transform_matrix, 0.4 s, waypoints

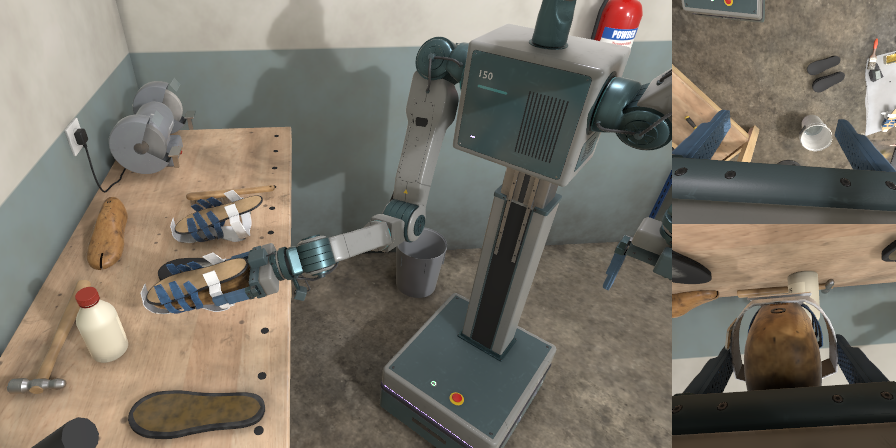R 762 -311 138, 67 -68 -30, 71 71 0, 97. L 451 379 312, 0 0 -100, 0 100 0, 110. Camera 1165 358 856, -60 -52 -61, -66 75 0
right matrix: -0.216 0.707 0.673 0.762 0.211 0.707 -0.675 -0.311 -0.953 -0.003 -0.302 0.138; gripper: 0.097
left matrix: -1.000 -0.001 -0.002 0.451 -0.001 1.000 0.000 0.379 0.002 0.000 -1.000 0.312; gripper: 0.110

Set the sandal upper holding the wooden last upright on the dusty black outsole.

right matrix: 0.069 0.729 0.681 0.741 0.436 0.592 -0.678 -0.326 -0.897 0.344 -0.277 0.145; gripper: 0.088
left matrix: -1.000 0.000 -0.001 0.450 0.000 1.000 0.001 0.380 0.001 0.001 -1.000 0.312
